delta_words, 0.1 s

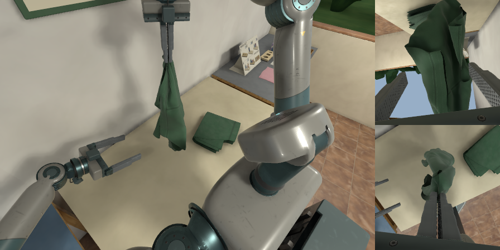R -52 286 554, 0 100 0, 97 0 25, 4. L -206 593 387, 69 30 65, -69 0 73, 113. Base. Camera 955, 4 75 66, 100 -5 0

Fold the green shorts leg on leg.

R left 1 away 1 tipaway 0 close 4 L right 3 down 6 away 34 tipaway 1 cw 7 tipright 1 close 5 B500500500
